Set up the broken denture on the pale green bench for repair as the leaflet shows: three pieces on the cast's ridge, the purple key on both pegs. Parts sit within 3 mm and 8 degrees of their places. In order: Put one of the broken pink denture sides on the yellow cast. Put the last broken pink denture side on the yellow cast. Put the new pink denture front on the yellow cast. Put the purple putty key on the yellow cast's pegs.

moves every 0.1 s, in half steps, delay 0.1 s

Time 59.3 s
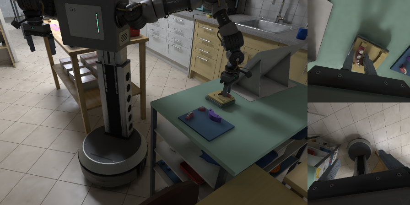C533 R371592495500600500406500534110e312517509 L596650501500600500430500428028e566533533

L500484500
L500470500
L498464500
L496464499500502500500
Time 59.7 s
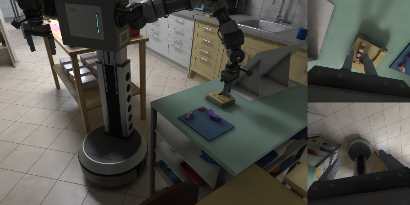C533 R371592495500600500406500534110e312517509 L596647501500600500430500428028e565531534

L488478493500510500500
L472492480500520500508
L449500461500538502500
L426500445500556502500
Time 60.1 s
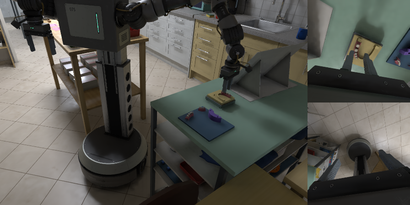C533 R370592495500600500406500534110e312517509 L593642499500600500425500434028e564527534

L411500436500566500500
L407500433500570500500
L407500433500570500500
L408500433500570500500
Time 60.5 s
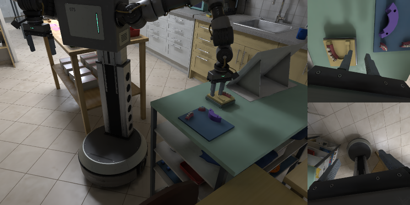C533 R370592495500600500406500534110e312517509 L576642486500600500403500475036e563526527

L408500433500570500500
L408500433500570502500
L409500434500568502500
L414504437500562500500
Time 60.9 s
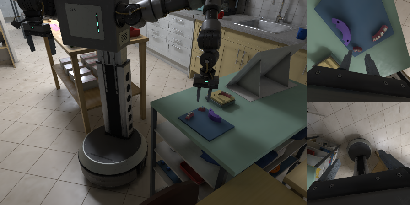C533 R371592495500600500406500534110e312517509 L556642471500600500404500527036e562531517

L439518454500546500500
L462532473500528500500
L482524488498512500500
L495510497498504500500
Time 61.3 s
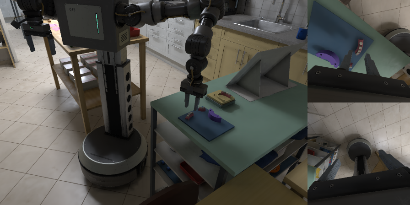C533 R370592495500600500406500534110e312517509 L542645461500600501419500559036e563543508

hold
L499498502
L498500500
L500518500
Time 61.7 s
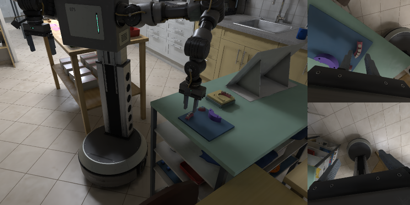C533 R370592495500600500406500534110e312517509 L542646461500600500420500560036e563544508

L500534500
L500538502
L500532500
L500522500
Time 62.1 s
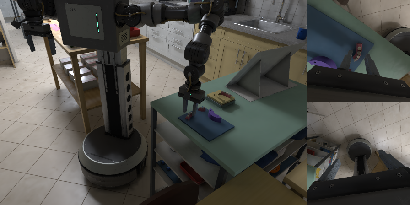C533 R371592495500600500406500534110e312517509 L542652461500600500420500560036e563548506

L498514500
hold
hold
L500500500500500500478
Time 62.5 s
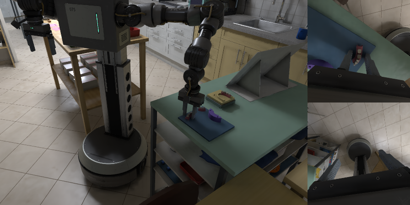C533 R370592495500600500406500534110e312517509 L541656461500600500420500560036e563550506

hold
hold
hold
L500500502500500500494
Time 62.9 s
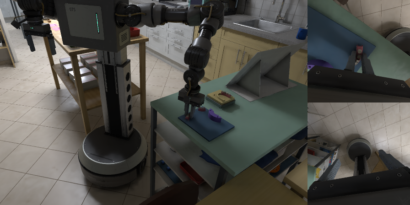C533 R370592495500600500406500534110e312517509 L541656461500600500420500560017e563550505

hold
hold
hold
L500492500
L500482500
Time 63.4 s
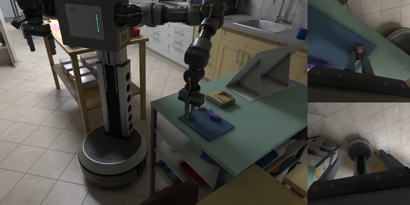C533 R370592495500600500406500534110e312517509 L542656461500600500420500560017e563550506

L500464500
L500446502500498500500
L511436510500492500500
L524440521500484500500
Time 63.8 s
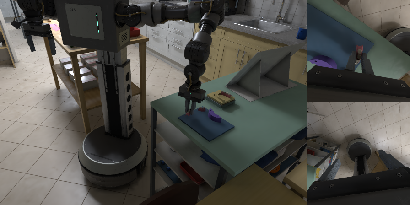C533 R371592495500600500406500534110e312517509 L542649461500600500420500560017e563545507

L549462539500468502500
L573488558500452502500
L585500565500446500500
L590500568500444500500
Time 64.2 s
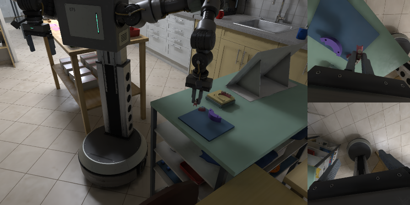C533 R370592495500600500406500534110e312517509 L552640469500600500408500540017e562531515

L590498570500442500500
L590498570500442500500
L585498567500444500500
L580500562502448500500
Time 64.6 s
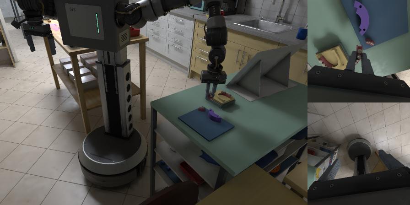C533 R370592495500600500406500534110e312517509 L571640484500600500400500498017e562525526

L559500547502462500500
L538502529500476498500
L518512514500488498500
L505520503
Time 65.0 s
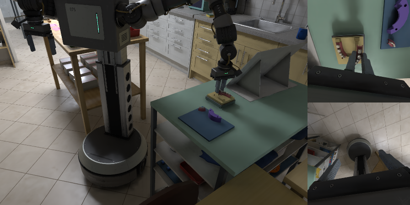C533 R371592495500600500406500534110e312517509 L584641494500600500405500469017e562524531

L498516500
hold
hold
hold
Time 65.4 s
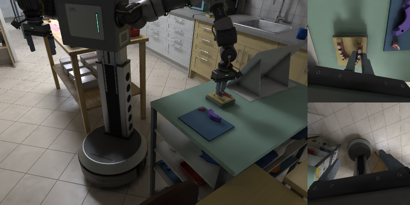C533 R371592495500600500406500534110e312517509 L585644494500600500405500467017e563526531

hold
hold
L500500498
hold
